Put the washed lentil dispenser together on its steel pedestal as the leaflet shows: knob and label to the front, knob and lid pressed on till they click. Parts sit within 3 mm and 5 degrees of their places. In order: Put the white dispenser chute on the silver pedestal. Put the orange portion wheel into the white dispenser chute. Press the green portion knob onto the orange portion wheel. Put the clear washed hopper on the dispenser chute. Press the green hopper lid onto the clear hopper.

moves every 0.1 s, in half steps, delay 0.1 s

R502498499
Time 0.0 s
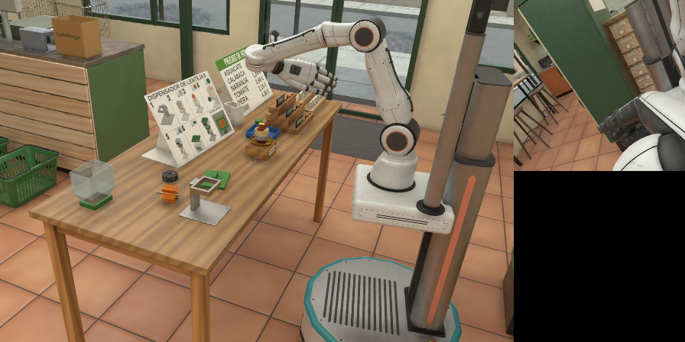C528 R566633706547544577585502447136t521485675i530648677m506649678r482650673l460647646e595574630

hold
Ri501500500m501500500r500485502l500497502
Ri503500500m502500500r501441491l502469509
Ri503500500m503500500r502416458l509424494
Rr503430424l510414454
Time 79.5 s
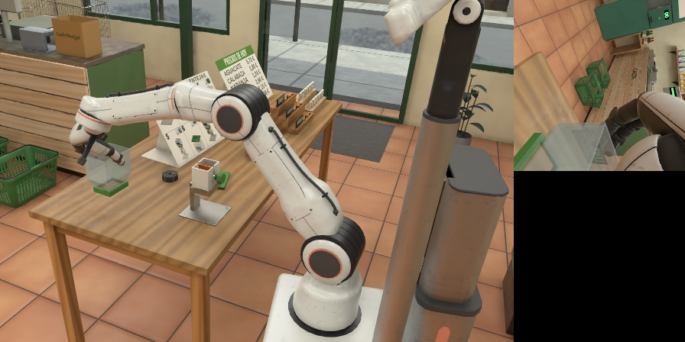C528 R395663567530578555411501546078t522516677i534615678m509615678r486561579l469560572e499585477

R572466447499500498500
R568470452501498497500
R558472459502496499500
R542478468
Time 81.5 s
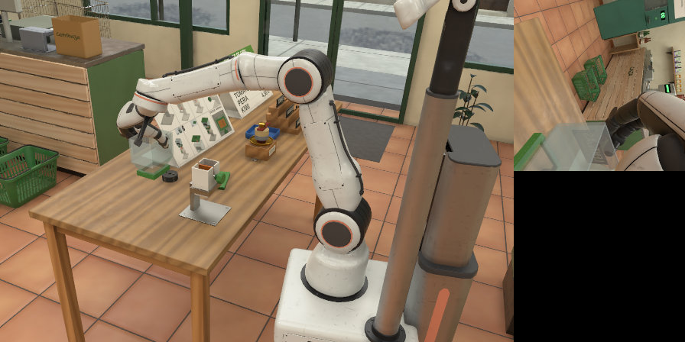C528 R427653581528577557410501544078t521516677i534615678m509615678r485561579l469560572e532570495

B491438502
B491434502
B491432501
B490430501
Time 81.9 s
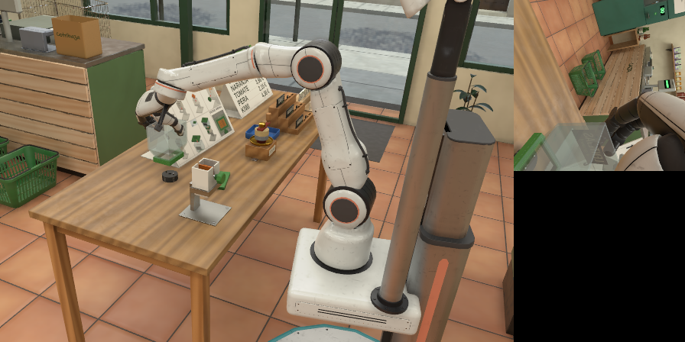C528 R434653603528577557410501543078t521516677i534615678m509615678r485561579l469560572e541570520

B490428502
B490427502
B490427502
B490428502
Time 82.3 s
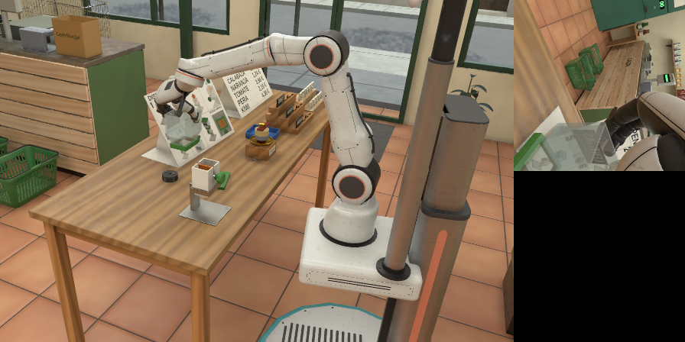C528 R444653635527577557410501543078t521516677i534615678m509615678r485561579l469560572e551570550

B490429502
B490430502
R502496499501500502500 B491432502
B491435502
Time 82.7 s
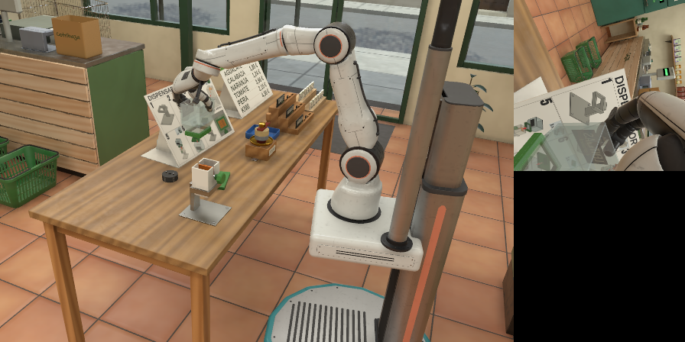C528 R454653664527577557409501542078t521516677i534615678m509615678r485561579l469560572e560570579

R501498497 B491438502
B492442502
B493446501
B493450501
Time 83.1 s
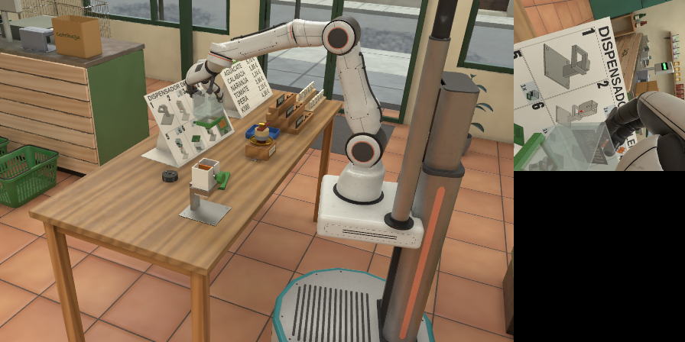C528 R462653689526578557409500542078t521516677i534615678m509615678r485561579l469560572e569570605

B494456501
B495461501
B495468501
B496474501
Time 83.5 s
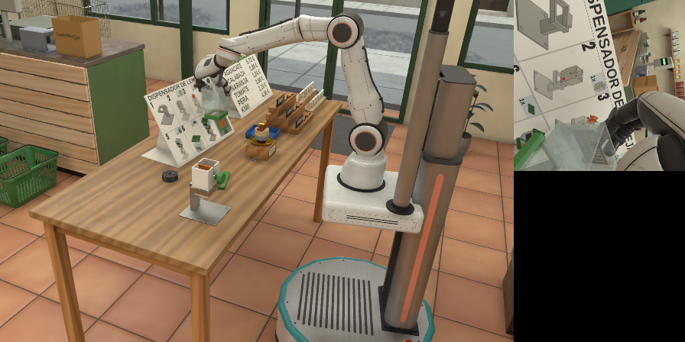C528 R468653708526578557409500541078t521516677i534615678m509615678r485561579l469560572e575570624

B497480501
B498485500
B499491500
hold
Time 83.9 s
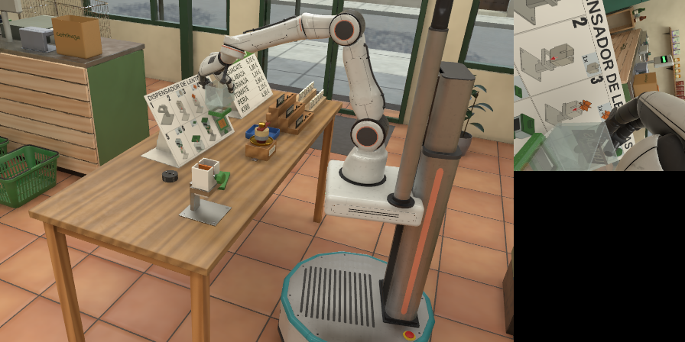C528 R470653717526578558409500541078t521516677i534615678m509615678r485561579l469560572e578570633

hold
hold
hold
hold
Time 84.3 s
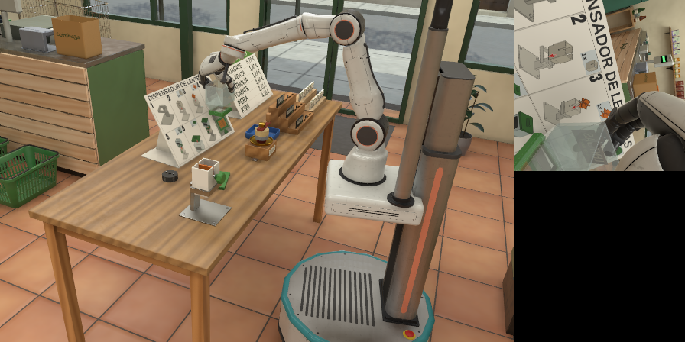C528 R470653717526577558409500541078t521516677i534615678m509615678r485561579l469560572e578570633

R505496496501506502500
R508494492501514506500
R510494487500522509500
R512494484500526509500
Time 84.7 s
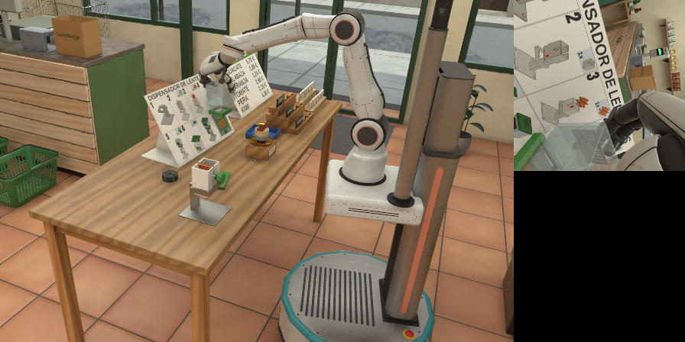C528 R471652716528578556412497548078t521516677i534615678m509615678r485561579l469560572e578570633

R515492480500530511500
R517490479499534512500
R516490477499534512500
R516492477498534510500
